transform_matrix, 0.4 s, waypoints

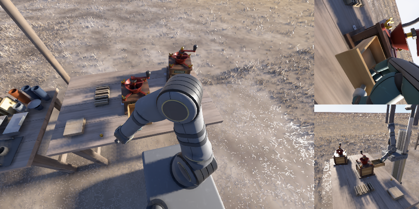R 330 184 889, 3 -35 -94, 100 1 3, 27, tips 13 20 104, 18 58 105, 3 59 105. Base. Head -11 54. Camera 11 145 1525, 57 -12 -81, -20 -98 0
matrix: 0.007 0.999 0.034 0.330 0.937 0.005 -0.348 0.184 -0.348 0.035 -0.937 0.889; gripper: 0.027; thumb: 0.013 0.020 0.104; index: 0.018 0.058 0.105; middle: 0.003 0.059 0.105
base: 0.000 0.000 0.000
head: -0.200 0.948

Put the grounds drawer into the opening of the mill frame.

matrix: 0.009 0.999 0.041 0.329 0.939 0.006 -0.344 0.185 -0.344 0.041 -0.938 0.842; gripper: 0.012; thumb: 0.015 0.041 0.098; index: 0.017 0.045 0.101; middle: 0.004 0.050 0.102
head: -0.200 0.945
